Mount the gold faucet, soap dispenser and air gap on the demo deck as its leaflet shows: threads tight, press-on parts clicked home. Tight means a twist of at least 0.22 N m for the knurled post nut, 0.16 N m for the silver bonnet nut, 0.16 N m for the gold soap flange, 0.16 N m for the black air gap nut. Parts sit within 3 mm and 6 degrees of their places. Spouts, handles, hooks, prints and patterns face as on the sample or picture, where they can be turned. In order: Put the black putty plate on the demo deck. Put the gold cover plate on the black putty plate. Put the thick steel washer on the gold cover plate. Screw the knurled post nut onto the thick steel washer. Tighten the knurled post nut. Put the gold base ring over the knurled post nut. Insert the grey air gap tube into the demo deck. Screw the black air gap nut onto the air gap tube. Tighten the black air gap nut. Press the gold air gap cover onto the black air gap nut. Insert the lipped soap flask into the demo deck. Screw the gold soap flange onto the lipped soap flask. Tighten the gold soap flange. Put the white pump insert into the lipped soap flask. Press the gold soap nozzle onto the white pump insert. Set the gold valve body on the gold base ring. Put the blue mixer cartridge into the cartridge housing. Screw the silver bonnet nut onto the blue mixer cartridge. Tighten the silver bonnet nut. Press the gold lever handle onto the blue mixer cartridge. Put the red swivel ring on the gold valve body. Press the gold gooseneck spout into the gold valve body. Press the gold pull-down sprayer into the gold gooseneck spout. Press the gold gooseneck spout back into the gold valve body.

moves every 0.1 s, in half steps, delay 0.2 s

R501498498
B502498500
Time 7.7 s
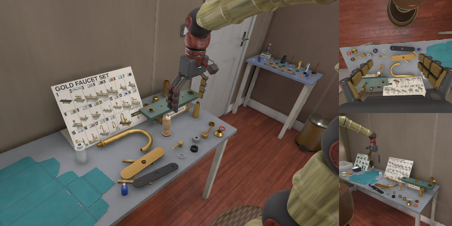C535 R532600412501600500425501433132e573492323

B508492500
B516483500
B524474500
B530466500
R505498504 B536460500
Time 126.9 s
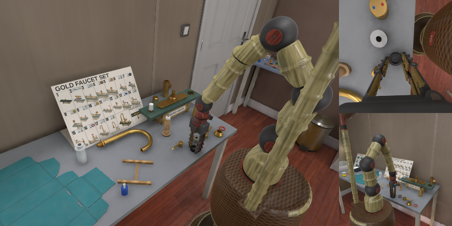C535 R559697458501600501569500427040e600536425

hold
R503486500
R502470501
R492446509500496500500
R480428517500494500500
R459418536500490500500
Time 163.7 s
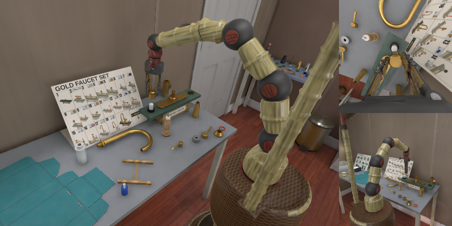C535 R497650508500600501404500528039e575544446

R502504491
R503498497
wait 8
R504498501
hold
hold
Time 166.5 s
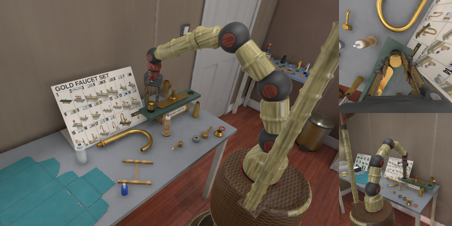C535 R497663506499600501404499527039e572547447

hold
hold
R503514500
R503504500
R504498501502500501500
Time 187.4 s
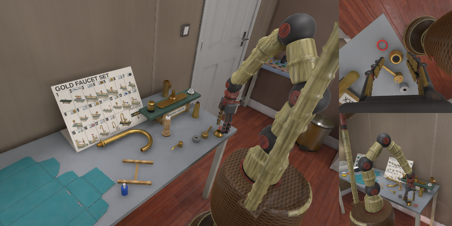C535 R602687494501600500523500403072e618534434

R492520494
R492536494
R495542496500500500478
R498536499
R500522500
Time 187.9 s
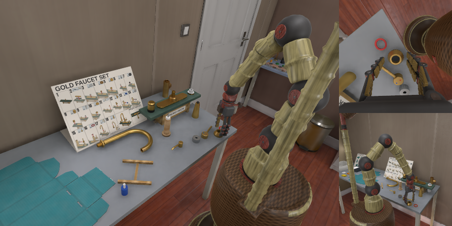C535 R601694494501600500524499403072e616537439

R503510497
R501502498503500500500
hold
R500496497500500500490
hold
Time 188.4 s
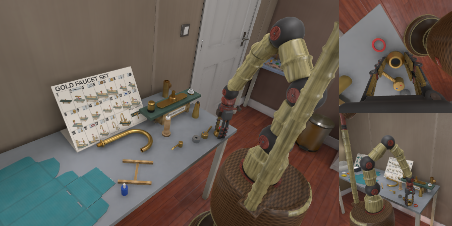C535 R601698494502600501524500403055e615538441

hold
hold
hold
hold
R501484498
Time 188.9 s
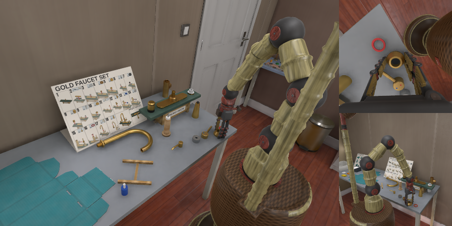C535 R601698494501600500524500403055e615538441

R500470500
R497448510502498501500
R491432521500496500500
R479426547500490500500
R467432571500486500500
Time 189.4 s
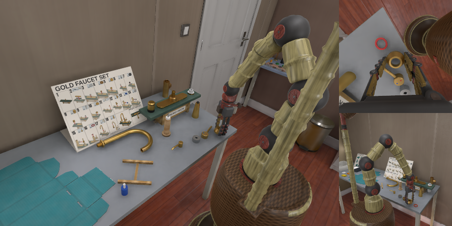C535 R599686497501600501525500403055e617534436

R461440587500484500500
R457442592500484500500
R457440589500484500500
R457438586502484501500
R454440587502482501500
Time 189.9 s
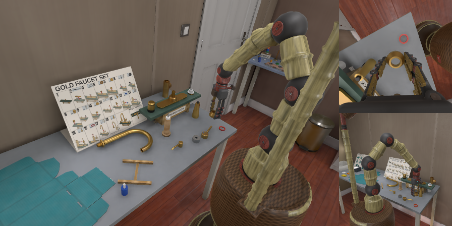C535 R590673517502600500538499407055e614534442

R451446587502482501500
R446456590502484501500
R445464592502484501500
R442468592502482501500
R440468591502482501500
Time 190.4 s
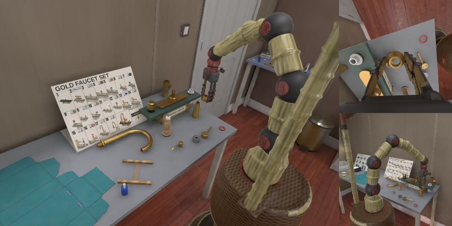C535 R576660543502600500552499415055e608538455

R440476585502484501500
R444486581503486503500
R455506567503488500500
R466518550503490500500
R481522529500494500500
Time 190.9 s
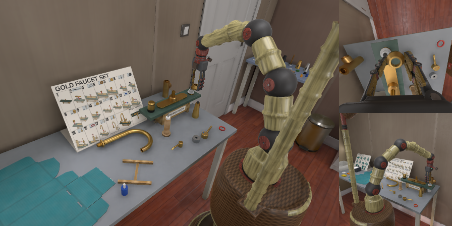C535 R563658564502600500563499422055e599549471

R490514515502496501500
R496504505
hold
R500496497
hold
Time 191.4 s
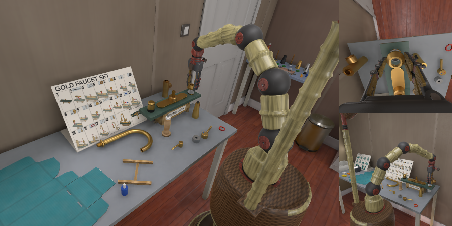C535 R561662567502600500565499424055e597553475

hold
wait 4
R501494496
hold
hold
hold
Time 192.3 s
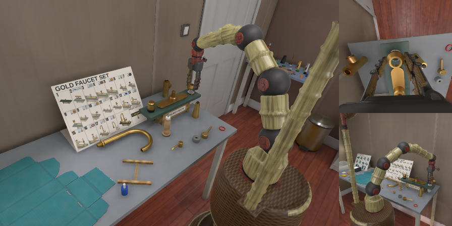C535 R561662567502600500565499424055e597553475

hold
R500504497
R501514498
R501524498
R501526498
R501522498
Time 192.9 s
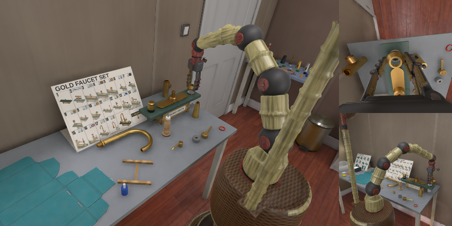C535 R561664567502600500565499424055e597554476

R503516497
R501512496
R501510496
R500510497
R500508497
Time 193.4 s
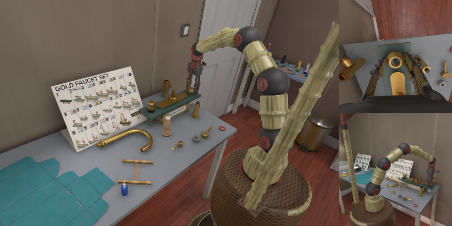C535 R561670567502600500565499424055e596556478

hold
hold
R501502496500524500500
R501502496500552500500
R501502496500580500500
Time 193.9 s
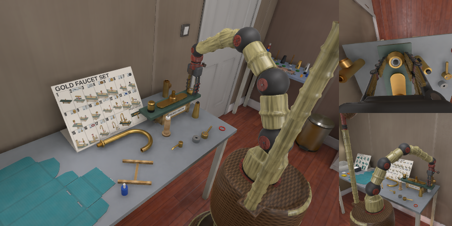C535 R561671568502600501561500421055e596556478

R499502494502600501500
R499502494502610501500
R499502494502614501500
R499502494502614501500
R499502494502614501500
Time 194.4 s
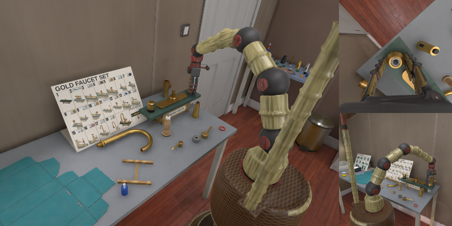C535 R561671567501600501481501402055e596556478

R499502494500612500500
R499502494500612500500
R499502494500614500500
R498502496502614501500
R498502496502614501500
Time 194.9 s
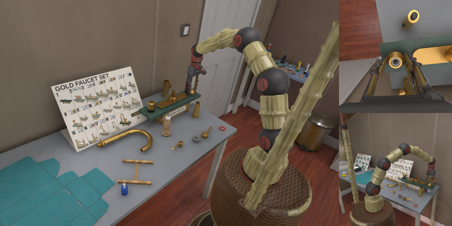C535 R561671567501600500408502462055e596556478

R498502496502612501500
R498500496500612500500
R498500496502614501500
R498500496502614501500
R500500497502614501500
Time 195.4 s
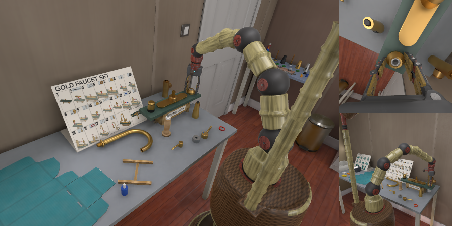C535 R561671567502600500412501548055e596556478

R500500497502612501500
R500500497502612501500
R500500497502614501500
R500500497503614503500
R500500497504614501500
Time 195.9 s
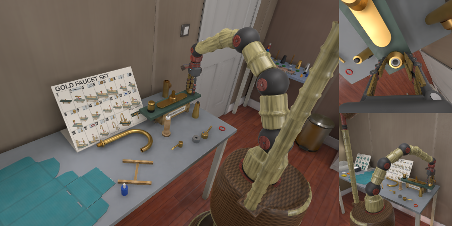C535 R561671567502600500491501600055e596557478

R500500497503610500510
R500500497501594498507
R500500497501568498500
R501500496503516500500
R500498497503464500500
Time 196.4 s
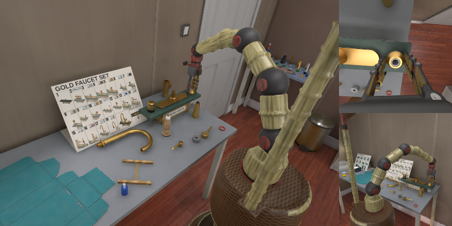C535 R561671568501600500576500565056e596557478

R500492497501422498500
R500494497500398500500
R500496497500386500500
R503496497500384500500
R501494496500386500500
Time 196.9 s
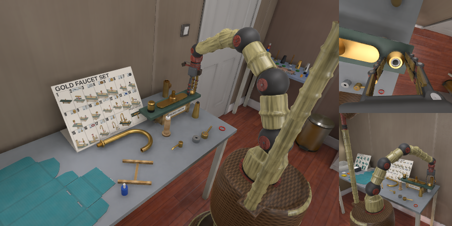C535 R561671567501600500531499595062e596557478

R501496496498386499500
R500496497498386499500
R500496497500384500500
R501496498500384500500
R501496498500384500500
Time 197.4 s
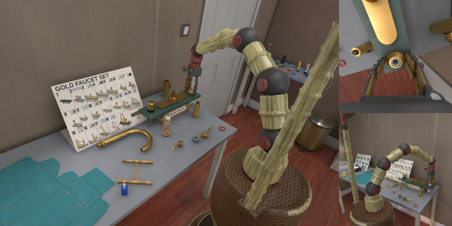C535 R561671567501600500436501577062e596557478

R500496497500386500500
R500496497500386500500
R501496496500386500500
R500496497500384500500
R500496497500384500500
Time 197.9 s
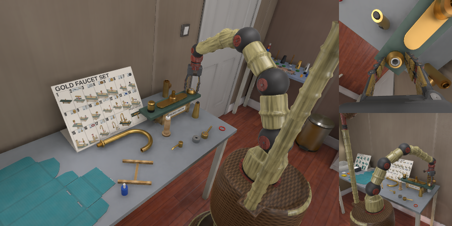C535 R561671567501600500401501485062e596556478

R501496498501386498500
R501496498501386498500
R500494497500384500488
R500494497498384499500
R500496497500388500500
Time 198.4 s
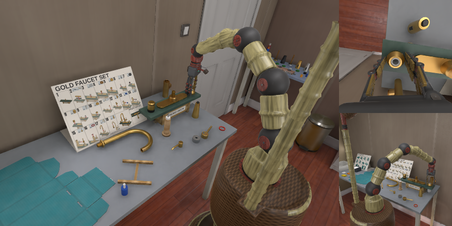C535 R561671567501600500470501405062e596556478

R500498497500406500500
R501496496500428500500
R501496496500460500500
R501496496
hold
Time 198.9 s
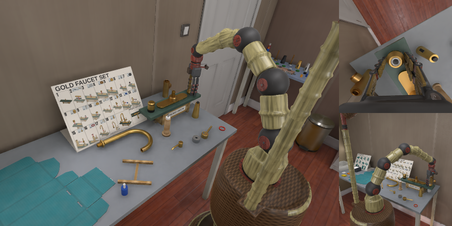C535 R561671567501600500542500409055e596556478

R501496496500500500494
hold
hold
R501496496500526500500
R501496496500554500500
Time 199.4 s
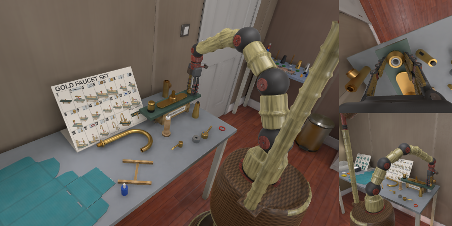C535 R561671567501600500542500409055e596556478

R501496496500584500500
R501496496500604500500
R501496496500616500500
R501496496500618500500
R501496496500618500500
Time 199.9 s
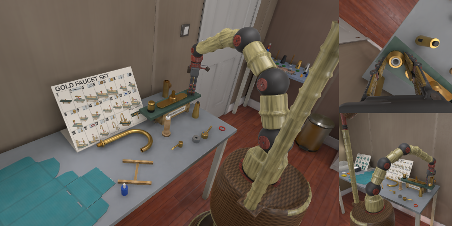C535 R561671567501600500472500404055e596556478

R499496494500618500500
R499496494500618500500
R499496494501616498500
R499496494501616498500
R499496494502618501500
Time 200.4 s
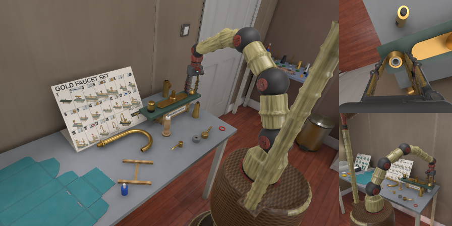C535 R561671567501600500401501483055e596556478

R501496496500618500500
R500496497500618500500
R500496497500618500500
R500496497500616500500
R500496497502616501500
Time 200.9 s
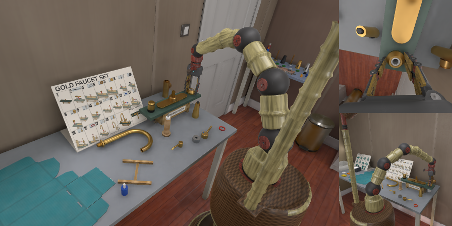C535 R561671567501600500435501576055e596556478

R500496497502616501500
R500496497502616501500
R500496497502616501500
R500496497503616500500
R500496497503612500510
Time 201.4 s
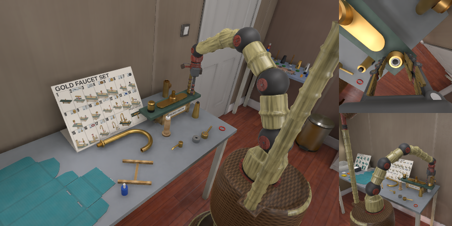C535 R561671567501600500521500598055e596557478

R500496497501594498507
R501496496501568498500
R501496496503516500500
R500496497502464501500
R500496497500420500500
